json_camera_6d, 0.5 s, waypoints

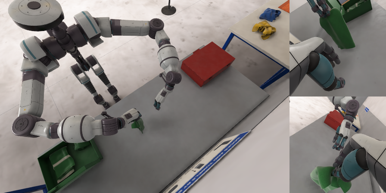R -70 150 945, 16 36 92, 80 -60 10, 0, tips 21 42 153, 29 63 155, 7 62 154. L 119 55 1097, 2 50 87, 57 -72 40, 45, tips 22 -25 153, 30 -91 155, 6 -91 155. Base. Camera 1988, -7 -42 -90
{"right": {"position": [-0.070, 0.150, 0.945], "rotation": [-0.584, -0.718, 0.378, 0.797, -0.597, 0.096], "gripper": 0.000, "thumb": [0.021, 0.042, 0.153], "index": [0.029, 0.063, 0.155], "middle": [0.007, 0.062, 0.154]}, "left": {"position": [0.119, 0.055, 1.097], "rotation": [-0.824, -0.483, 0.297, 0.567, -0.719, 0.402], "gripper": 0.045, "thumb": [0.022, -0.025, 0.153], "index": [0.030, -0.091, 0.155], "middle": [0.006, -0.091, 0.155]}, "base": [0.000, 0.000, 0.000]}

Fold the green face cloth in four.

{"right": {"position": [-0.070, 0.150, 0.945], "rotation": [-0.584, -0.719, 0.378, 0.797, -0.597, 0.096], "gripper": 0.000, "thumb": [0.026, 0.076, 0.140], "index": [0.028, 0.042, 0.145], "middle": [0.006, 0.052, 0.149]}, "left": {"position": [0.119, 0.055, 1.098], "rotation": [-0.824, -0.483, 0.297, 0.567, -0.719, 0.402], "gripper": 0.045, "thumb": [0.021, -0.025, 0.153], "index": [0.030, -0.091, 0.155], "middle": [0.006, -0.091, 0.154]}, "base": [0.000, 0.000, 0.000]}
